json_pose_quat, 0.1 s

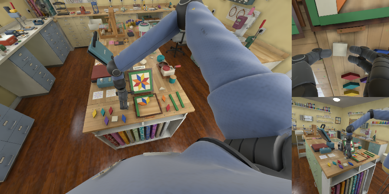R 609 48 28, 0 0 -100, -98 18 0, 45, tips 0 -35 159, 15 33 160, -15 33 160. Base. Head -12 52. Camera 130 -19 719, 59 -13 -80, -22 -98 0
{"arm": {"position": [0.609, 0.048, 0.028], "rotation": [0.000, 0.639, -0.769, 0.002], "gripper": 0.045, "thumb": [0.000, -0.035, 0.159], "index": [0.015, 0.033, 0.160], "middle": [-0.015, 0.033, 0.160]}, "base": [0.000, 0.000, 0.000], "head": [-0.217, 0.916]}

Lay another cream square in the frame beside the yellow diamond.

{"arm": {"position": [0.611, 0.048, 0.015], "gripper": 0.046}}
